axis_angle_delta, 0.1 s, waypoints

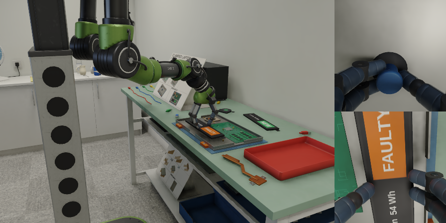R 421 -87 48, 0 0 -100, -100 0 0, 39, tips 0 -27 145, 12 29 147, -12 29 147. L 236 467 213, 0 0 -100, -8 100 0, 12, tips 0 16 145, 12 -13 146, -12 -12 145. Base. Camera -120 -993 423, 37 88 -30, 92 -39 -1

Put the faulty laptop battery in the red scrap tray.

right position: 0.0 -0.1 1.1; rotation: 0.04 0.39 -0.92 0.9; gripper: 2.4; thumb: 0.0 2.8 -1.2; index: 0.0 -2.4 -0.8; middle: 0.0 -2.4 -0.8
left position: 0.0 0.0 0.1; rotation: 0.11 0.05 -0.99 0.5; gripper: 0.0; thumb: 0.0 -1.2 -0.4; index: 0.0 1.2 -0.5; middle: 0.0 1.1 -0.5
base: -0.1 0.0 0.0
